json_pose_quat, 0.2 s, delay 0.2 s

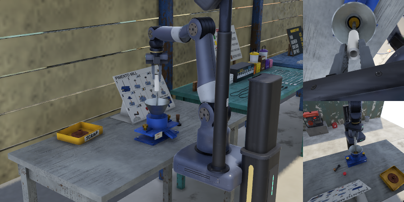R 479 -115 329, 1 -1 -100, -74 -67 0, 21. Base. Camera -798 1441 817, 62 -73 -29, -77 -64 -1
{"arm": {"position": [0.479, -0.115, 0.329], "rotation": [0.004, 0.913, -0.408, 0.006], "gripper": 0.021}, "base": [0.000, 0.000, 0.000]}

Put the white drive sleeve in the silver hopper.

{"arm": {"position": [0.479, -0.116, 0.303], "rotation": [0.005, 0.913, -0.408, 0.008], "gripper": 0.001}}
